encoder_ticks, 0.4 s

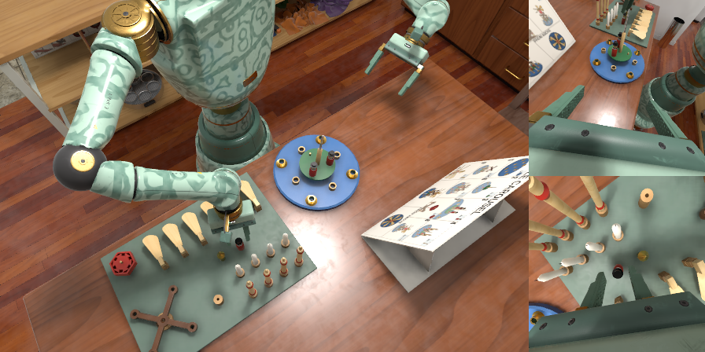R joints 83 64 -115 111 -147 71 -102, 420 -360 838, 21 -15 -97, -57 -82 0, 40. L joints 49 59 -53 87 -86 86 70, 455 255 945, -6 -77 -63, -100 9 0, 110. Torso joints 362. Base. Camera 716 -517 1765, -35 33 -88, 75 66 -5
2996,2774,745,3314,372,2860,890,40,2602,2718,1442,3039,1066,3029,2849,110,362,0,0,2048

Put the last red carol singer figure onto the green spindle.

2986,2769,746,3305,368,2851,898,40,2602,2717,1442,3038,1066,3029,2848,110,362,0,0,2048
